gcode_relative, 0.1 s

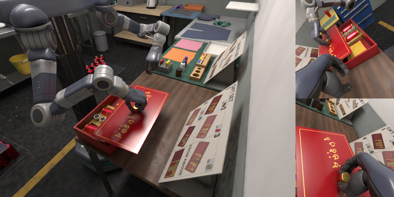R 479 -135 128, 1 0 -100, 65 76 0, 15, tips 14 26 124, 25 56 125, 6 57 125, -10 43 56, -22 42 51. L 401 155 152, 0 0 -100, -7 100 0, 22, tips 15 -28 124, 24 -65 125, 7 -65 125, -10 -40 66, -22 -39 59. Base. Camera 759 -550 631, -35 66 -66, 88 47 0

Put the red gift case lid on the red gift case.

T1 G91 G1 X-22.9 Y0.7 Z-0.4 A0.0 B0.0 C0.0 S0.7
T2 G91 G1 X0.0 Y0.0 Z0.0 A0.0 B0.0 C0.0 S22.3
